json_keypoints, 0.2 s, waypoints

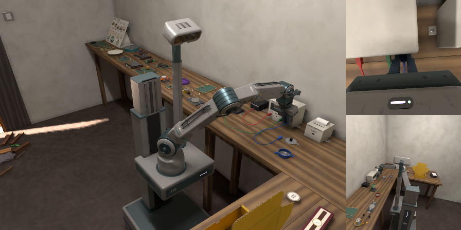R 325 583 47, 1 36 -93, 100 -3 0, 15. Base. Camera 972 -598 802, -72 49 -50, 58 82 -3
{"arm": {"points": [323.8, 539.4, 158.7, 307.9, 583.6, 46.9, 342.7, 582.5, 47.0]}, "base": [0.0, 0.0, 0.000]}

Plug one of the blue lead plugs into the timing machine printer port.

{"arm": {"points": [323.3, 537.6, 159.5, 300.4, 581.9, 47.7, 349.1, 580.4, 47.8]}, "base": [0.1, 0.0, 0.000]}
